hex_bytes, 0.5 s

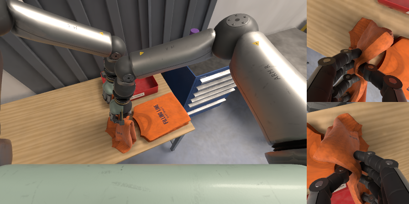R -168 556 266, -29 95 -6, -93 -30 -23, 5, tips 0 -14 145, 23 2 146, 0 9 148, -23 2 146. L -215 559 363, -24 96 -16, 74 29 61, 3, tips 0 8 145, 23 -3 147, 0 -12 149, -23 2 144. Base. Head 0 57. Camera 1641, 0 84 54, 100 0 0

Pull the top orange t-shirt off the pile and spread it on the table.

79B5639808607EB7F2FFF800800800800800800800800800800800800769A9797F7A47DC80DFFF800800800800800800800800800800800800800800800800800
